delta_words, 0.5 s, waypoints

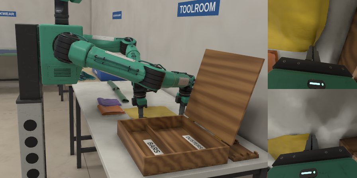R 292 495 1401, -7 100 5, 24 7 -97, 2. L 58 494 1343, 8 99 9, 24 7 -97, 3. Base. Camera 1378, 1 24 97, 100 -4 0

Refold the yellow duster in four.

R right 1 down 2 near 2 tipaway 0 close 2 L down 3 near 3 tipaway 0 close 3 B500500500
